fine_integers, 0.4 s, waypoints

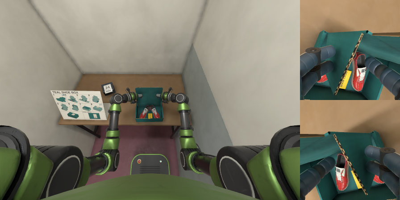R 587 -92 209, 42 25 -87, -28 -88 -39, 40, tips 0 -29 146, 12 28 146, -12 29 147. L 584 103 209, 42 -25 -87, 29 -87 40, 40, tips 0 29 146, 12 -28 147, -12 -29 147. Base. Head 0 57. Camera 103 0 941, 54 0 -84, 0 -100 0
58694,-9250,20897,-27023,5086,-5349,3997,0,-2868,14561,1151,2810,14649,-1152,2868,14675,58450,10314,20916,26936,5305,5403,3976,0,2867,14569,1152,-2768,14702,-1151,-2870,14703,0,0,0,-4,9960

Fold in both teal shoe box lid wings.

58609,-8759,20864,-27017,4844,-5440,3753,0,-2942,14583,1152,2794,14697,-1152,2386,14594,58266,9823,20868,26982,4991,5493,3771,0,2967,14520,1152,-2757,14707,-1151,-2407,14637,4,-29,4,-13,9961
